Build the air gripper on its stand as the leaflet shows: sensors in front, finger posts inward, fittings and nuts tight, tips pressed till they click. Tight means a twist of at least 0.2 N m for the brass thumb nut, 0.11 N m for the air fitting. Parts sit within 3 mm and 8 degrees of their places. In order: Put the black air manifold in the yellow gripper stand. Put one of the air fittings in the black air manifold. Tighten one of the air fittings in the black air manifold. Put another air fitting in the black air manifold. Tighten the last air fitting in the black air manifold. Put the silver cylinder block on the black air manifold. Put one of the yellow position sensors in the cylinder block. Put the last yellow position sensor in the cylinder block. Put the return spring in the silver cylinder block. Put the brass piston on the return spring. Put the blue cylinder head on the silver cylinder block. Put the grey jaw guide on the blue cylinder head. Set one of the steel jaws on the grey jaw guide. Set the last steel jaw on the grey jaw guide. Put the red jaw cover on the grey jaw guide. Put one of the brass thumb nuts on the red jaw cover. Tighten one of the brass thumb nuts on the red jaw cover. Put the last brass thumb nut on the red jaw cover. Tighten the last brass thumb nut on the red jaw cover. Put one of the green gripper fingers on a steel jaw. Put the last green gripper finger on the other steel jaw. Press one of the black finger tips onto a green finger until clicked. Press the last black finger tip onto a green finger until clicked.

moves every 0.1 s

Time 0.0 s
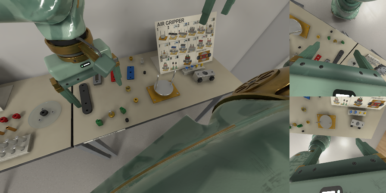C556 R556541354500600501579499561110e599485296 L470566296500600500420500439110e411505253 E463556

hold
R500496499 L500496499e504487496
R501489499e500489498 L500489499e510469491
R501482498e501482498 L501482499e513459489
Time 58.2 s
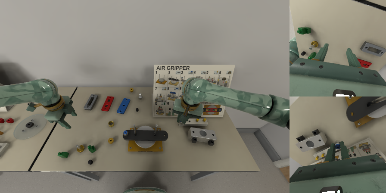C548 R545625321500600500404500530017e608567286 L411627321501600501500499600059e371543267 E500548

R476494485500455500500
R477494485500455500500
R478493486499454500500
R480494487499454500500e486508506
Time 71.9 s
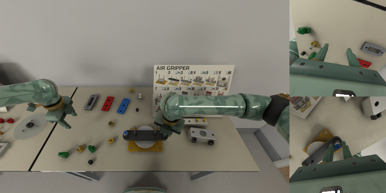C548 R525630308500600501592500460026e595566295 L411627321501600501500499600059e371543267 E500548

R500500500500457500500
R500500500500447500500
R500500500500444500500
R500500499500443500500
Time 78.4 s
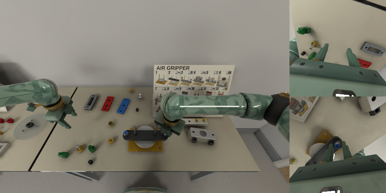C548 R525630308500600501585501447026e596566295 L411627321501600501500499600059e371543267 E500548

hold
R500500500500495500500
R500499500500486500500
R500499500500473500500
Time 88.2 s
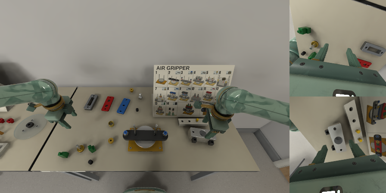C548 R572626311500600501521499598070e628560265 L411627321501600501500499600059e371543267 E500548

R504512500
R500506500
hold
hold
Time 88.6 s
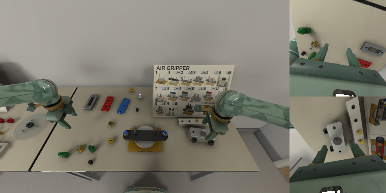C548 R574630311500600501515499599070e628561265 L411627321501600501500499600059e371543267 E500548

hold
R500505499
R499510499
R499516499500501500500
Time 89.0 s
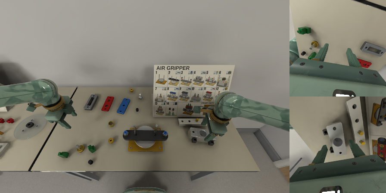C548 R573633311500600501516499599070e627562265 L411627321501600501500499600059e371543267 E500548

R500519500
R500519500
R500516499
R500511499
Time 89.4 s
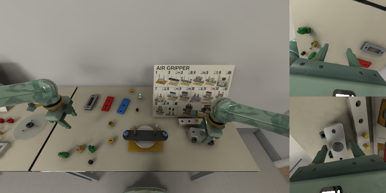C548 R573641311500600501516499599070e626565265 L411627321501600501500499600059e371543267 E500548

R500507500
R500504500
hold
hold
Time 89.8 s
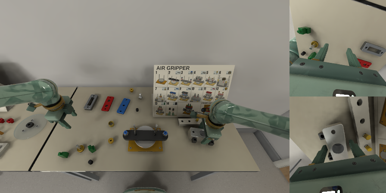C548 R573642311500600501516499599070e625566265 L411627321501600501500499600059e371543267 E500548

R500499500501500500460
R500499500501500500460
R500499499500500500460
R500500499500500500490
R500499500500500500490
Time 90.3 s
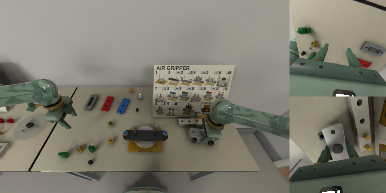C548 R573642311500600501516499599048e626566265 L411627321501600501500499600059e371543267 E500548

R500499500500500500490
hold
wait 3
R500493499
R500486499
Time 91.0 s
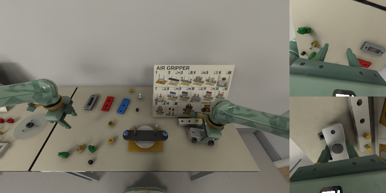C548 R573642311500600501516499599048e626566265 L411627321501600501500499600059e371543267 E500548

R499475500
R496463500
R489453499
R481449499
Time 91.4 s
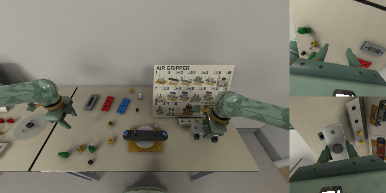C548 R571628310500600501517499599048e627561266 L410627321501600501500499600059e371543267 E500548

R472451499500499501500
R464454499500498501500
R458459499500497500500
R453463499500496500500
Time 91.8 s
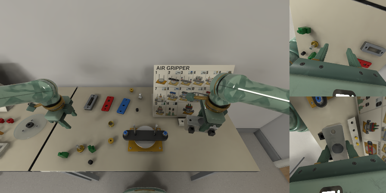C548 R558610310499600501514499599048e622555276 L410627321501600501500499600059e371543267 E500548

R450469498500496500500
R449473498500496500500
R447476498500496500500
R446479497500496501500
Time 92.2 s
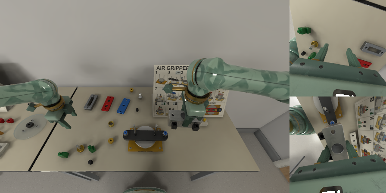C548 R536599309500600501509499600048e606549293 L411627321501600501500499600059e371543267 E500548

R445482497500496501500e452491530
R445486497500496501500
R445492497501496500500
R449498497501497500500
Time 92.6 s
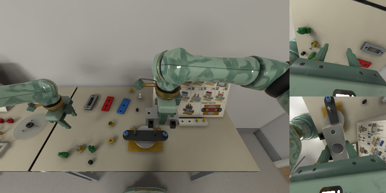C548 R513594308500600501503499600048e585545304 L411627321501600501500499600059e371543267 E500548

R461507498500498501500
R476513499500499501500
R490514499
R497510499
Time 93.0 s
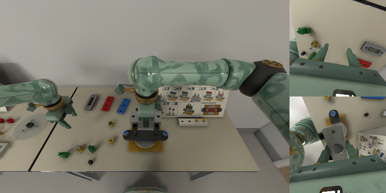C548 R501599308500600501501499600048e573549307 L411627321501600501500499600059e371543267 E500548

hold
R501500500
hold
hold
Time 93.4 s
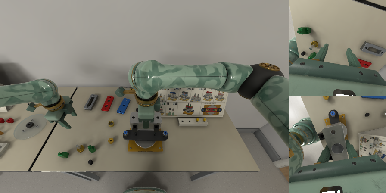C548 R501601308499600501501499600048e574550307 L411627321501600501500499600059e371543267 E500548

R500498499
R500500499
R500502499
R500502499500499499500
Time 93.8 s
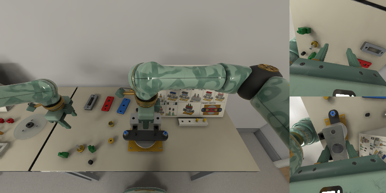C548 R501602308499600501501499600048e574551307 L411627321501600501500499600059e371543267 E500548

R500502499e499508499
R500502499500500500500e500507499
R500502499e501503500
hold
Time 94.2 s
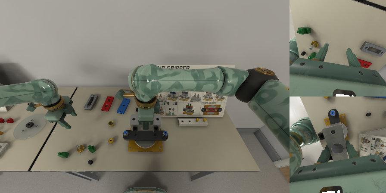C548 R501604308500600501500499600048e573553306 L411626321501600501500499600059e371542267 E500548

R500499499
hold
R500498499
hold
R500498499
R500504499
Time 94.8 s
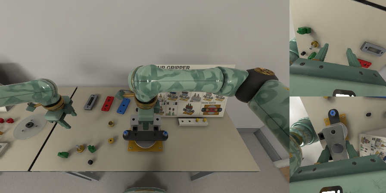C548 R501604308500600501500499600048e573553306 L411626321501600501500499600059e371542267 E500548

R501511499
R501518499
R500522499
R500524499
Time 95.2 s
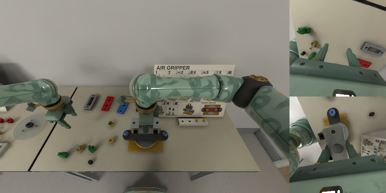C548 R501612308500600501501499600048e573559305 L411626321501600501500499600059e371543267 E500548

R501523499
R501523499
R501522499
R500517499
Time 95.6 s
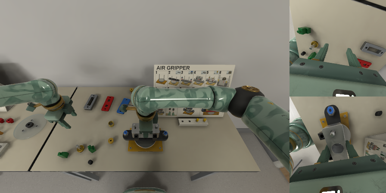C548 R501623308500600501501499600048e573567302 L411626321501600501500499600059e371543267 E500548

R500511499
R500506499
R500503500
Re499504498
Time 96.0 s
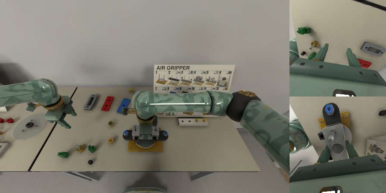C548 R501627308500600501501499600048e573570301 L411626321501600501500499600059e371542267 E500548

R500498499
hold
hold
R500500500500500500514
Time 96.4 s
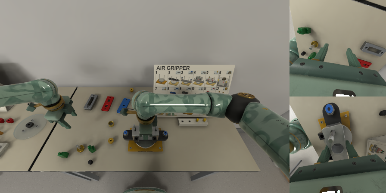C548 R501628308500600501501499600048e573571301 L411627321501600501500499600059e371543267 E500548

R501500500500500500511
R501499499
R501492499
R500485499
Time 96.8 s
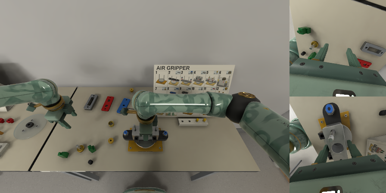C548 R501627308500600501501499600059e573570301 L411627321501600501500499600059e371543267 E500548

R500478499
R501473499
R504466500
R509461502500501500470
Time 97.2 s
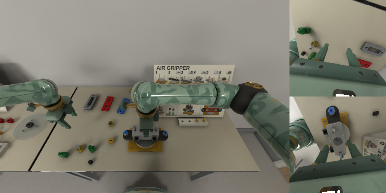C548 R502617308500600501501499600059e574562304 L411627321501600501500499600059e371543267 E500548

R521464504500502500500
R534471507500503500500
R548485511499505500500e545491488
R558497515499506500500e550501480
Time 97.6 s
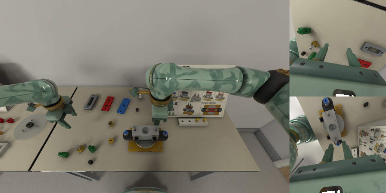C548 R515603311499600501505499600029e587553303 L411627321501600501500499600059e371543267 E500548

R562508517499507500500e552508473
R562513518500507499500e548509470
R559518518500507499500
R559520519500507499500
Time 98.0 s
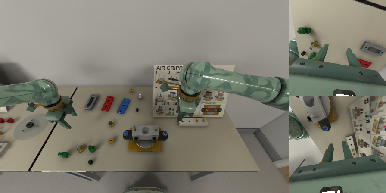C548 R541608319499600501515499599029e607557291 L411627321501600501500499600059e371543267 E500548

R558522520500507499500
R556524520500506500500
R552527519500505500500
R546529517501504499500
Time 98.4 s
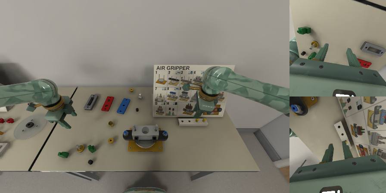C548 R564619327499600500524500597029e618560279 L411627321501600501500499600059e371543267 E500548

R534529513501503499500
R521528509
R510521504
R503514501
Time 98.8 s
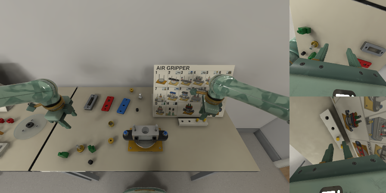C548 R575630331500600500526500597029e620564275 L411627321501600501500499600059e371543267 E500548

R499507500
hold
hold
hold
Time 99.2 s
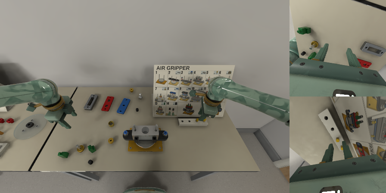C548 R575632331500600501526499597029e619565275 L411627321501600501500499600059e371543267 E500548

R500506500
R500512500
R500517500
R500518500
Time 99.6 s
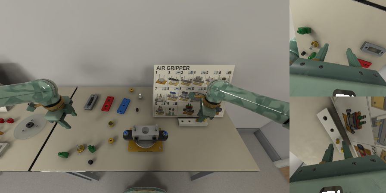C548 R575636332500600501526499596029e618567275 L411627321501600501500499600059e371543267 E500548

R500514499
R500509499
hold
hold
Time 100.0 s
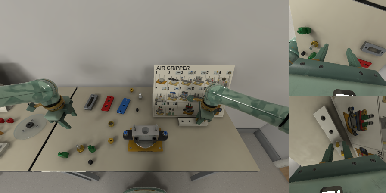C548 R575641332500600501526499596029e617570275 L411627321501600501500499600059e371543267 E500548

hold
R500500499500500500471
hold
hold
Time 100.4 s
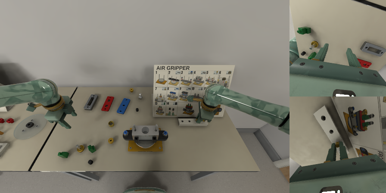C548 R575641331500600501526499597012e617570275 L411627321501600501500499600059e371543267 E500548

hold
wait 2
R500494500
R500487499
R500483500
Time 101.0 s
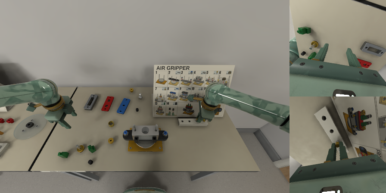C548 R575639331500600501526499597012e618568275 L411627321501600501500499600059e371543267 E500548

R500481500
R498476499
R494469497500501500500
R484462494500503500500
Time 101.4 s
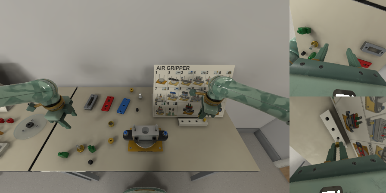C548 R573628331500600501527499596012e620564276 L411627321501600501500499600059e371543267 E500548

R474459490500505500500
R466460487500508500500
R461466485499511500500
R456471484499514500500
